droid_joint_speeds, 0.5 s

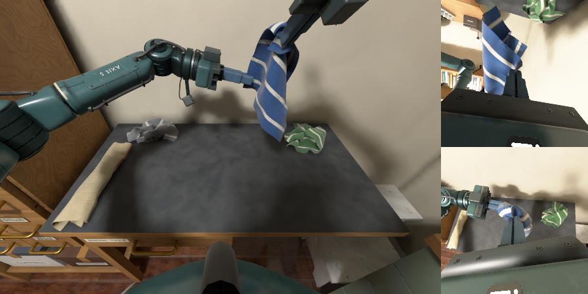R joints 112 41 -68 109 84 -92 50, 476 -121 1226, 66 20 -73, 32 -95 2, 2. L joints 86 25 -77 74 -35 48 -62, 551 -66 1120, 0 -97 -23, 100 0 0, 2. Torso joints 356. Base. Head 0 42. Camera 113 0 1291, 74 0 -67, 0 -100 0

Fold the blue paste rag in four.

[-0.02, -0.08, 0.00, -0.04, 0.20, 0.06, -0.31, 0.97, 0.25, 0.29, -0.16, 0.29, -0.14, 0.14, 0.29, 0.97, 0.000, 0.000, 0.000, 0.000, 0.00, 0.00]
